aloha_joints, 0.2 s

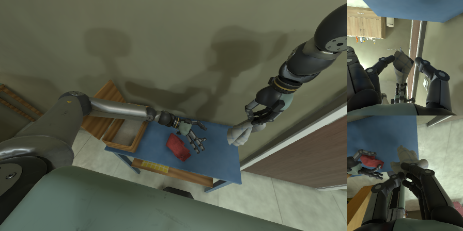R joints 138 41 -124 117 -74 30 -105, 470 -228 366, 1 1 -100, -10 -99 -1, 0, tips 0 -10 145, 23 0 146, 0 6 148, -23 -2 146. L joints 70 41 -107 102 -2 21 -32, 470 -70 175, 0 -95 -31, 100 0 0, 44, tips 0 31 145, 23 -103 129, 0 -30 147, -23 -101 131. Torso joints 788. Base. Camera 129 17 728, 60 14 -79, 23 -97 0
[1.213, 0.712, -1.875, 1.788, -0.041, 0.358, -0.558, 0.35, 0.000, 0.031, 0.145, 0.023, -0.103, 0.129, 0.000, -0.030, 0.147, -0.023, -0.101, 0.131, 2.405, 0.722, -2.172, 2.045, -1.285, 0.524, -1.825, 0.00, 0.000, -0.010, 0.145, 0.023, 0.000, 0.146, 0.000, 0.006, 0.148, -0.023, -0.002, 0.146, 0.788, 0.000, 0.000, 0.000]

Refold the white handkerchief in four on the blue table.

[1.209, 0.711, -1.874, 1.786, -0.037, 0.360, -0.560, 0.34, 0.000, 0.031, 0.145, 0.023, -0.103, 0.129, 0.000, -0.029, 0.147, -0.023, -0.103, 0.129, 2.406, 0.722, -2.173, 2.043, -1.286, 0.524, -1.828, 0.00, 0.000, -0.008, 0.144, 0.023, 0.000, 0.146, 0.000, 0.001, 0.146, -0.023, -0.002, 0.146, 0.788, 0.000, 0.000, 0.000]
